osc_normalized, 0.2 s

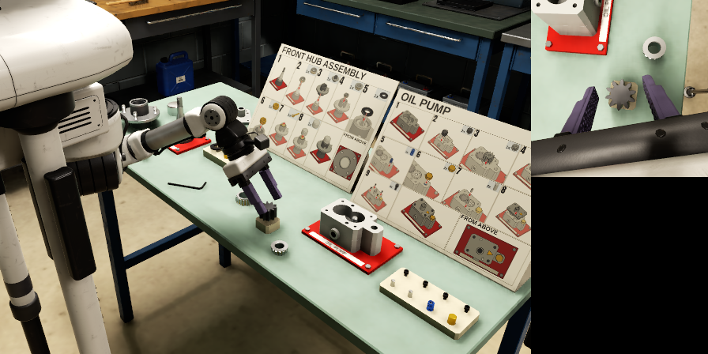R 586 -115 72, 13 -55 -83, -97 -23 0, 58. Base. Camera -131 -783 717, 62 59 -51, 69 -72 1

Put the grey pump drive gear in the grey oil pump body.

[0.000, -0.001, -0.022, 0.000, 0.000, 0.000, -0.06, 0.000, 0.000, 0.000]
